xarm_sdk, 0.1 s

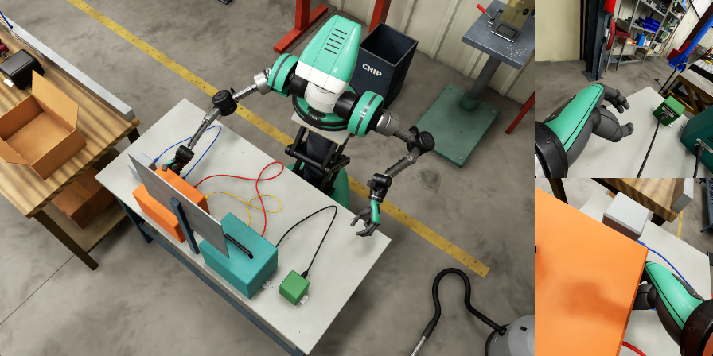R 617 -425 82, 23 22 -95, -17 -95 -26, 0, tips 17 47 123, 24 56 124, 6 50 123, -10 41 62, -21 40 56. L 447 401 195, 71 -42 -57, -51 -86 -1, 28, tips 15 -26 124, 24 -69 125, 6 -68 125, -10 -40 66, -22 -39 59. Base. Camera 1254 507 1936, -41 -27 -87, -54 84 -1
right.set_servo_cartesian([617.4, -424.5, 82.5, -164.5, -10.2, -12.9])
right.set_gripper_position(0)
right.move_thumb(16.9, 46.8, 122.7)
right.move_index(23.6, 56.5, 124.4)
right.move_middle(5.5, 50.3, 123.5)
right.move_ring(-9.9, 40.9, 62.1)
right.move_little(-21.1, 40.0, 56.1)
left.set_servo_cartesian([446.6, 401.3, 194.7, -179.4, -55.3, -31.1])
left.set_gripper_position(246)
left.move_thumb(14.7, -25.7, 124.1)
left.move_index(23.8, -68.6, 125.4)
left.move_middle(6.3, -68.3, 125.5)
left.move_ring(-9.8, -40.2, 65.7)
left.move_little(-21.7, -39.3, 59.5)
base.move(0.0, 0.0, 0.0)

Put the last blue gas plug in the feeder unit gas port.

right.set_servo_cartesian([611.3, -425.4, 81.9, -162.6, -17.0, -14.1])
right.set_gripper_position(50)
right.move_thumb(14.9, 34.2, 124.2)
right.move_index(23.6, 61.0, 124.8)
right.move_middle(6.6, 60.5, 124.9)
right.move_ring(-9.9, 40.4, 64.8)
right.move_little(-20.9, 39.7, 57.8)
left.set_servo_cartesian([446.5, 401.2, 194.6, -179.4, -55.3, -31.1])
left.set_gripper_position(247)
left.move_thumb(14.2, -25.6, 124.4)
left.move_index(23.0, -68.7, 125.4)
left.move_middle(5.8, -68.4, 125.5)
left.move_ring(-9.8, -40.2, 65.3)
left.move_little(-21.5, -39.3, 59.5)
base.move(-0.1, -0.1, 0.0)
